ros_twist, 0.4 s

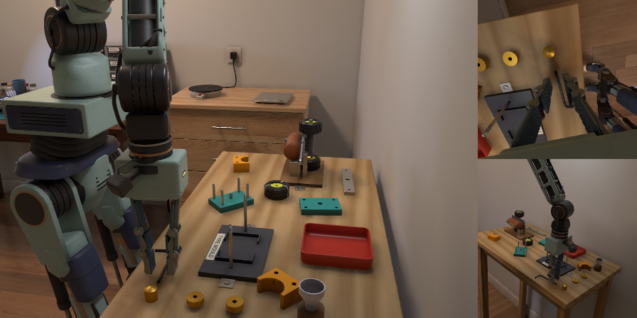R 376 -358 33, 0 0 -100, -99 -15 0, 25. Base. Camera 664 -919 430, -25 91 -34, 97 26 -1

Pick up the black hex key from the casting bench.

twist: {linear: {x: -0.001, y: -0.002, z: -0.032}, angular: {x: 0.00, y: 0.00, z: -0.02}}
gripper: {position: 0.015}
cmd_vel: {linear: {x: 0.000, y: 0.000}, angular: {z: 0.000}}
